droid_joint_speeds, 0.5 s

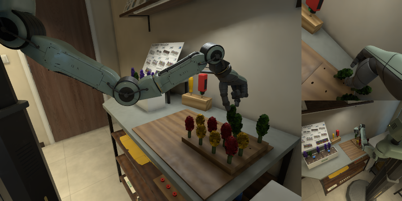R joints 73 49 68 9 -79 -32, 346 -728 154, -14 -15 -98, 73 -68 0, 25, tips 20 25 149, 20 87 150, 8 52 89, -13 48 80. Torso joints 613. Base. Camera -368 -574 446, 89 27 -35, 27 -96 -8

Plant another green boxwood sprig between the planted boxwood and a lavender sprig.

[0.00, -0.03, -0.03, 0.00, 0.07, -0.01, 0.95, 0.002, 0.016, -0.002, 0.002, -0.022, -0.003, 0.000, 0.000, -0.004, 0.000, 0.002, -0.004, 0.000, 0.000, 0.000, 0.000]
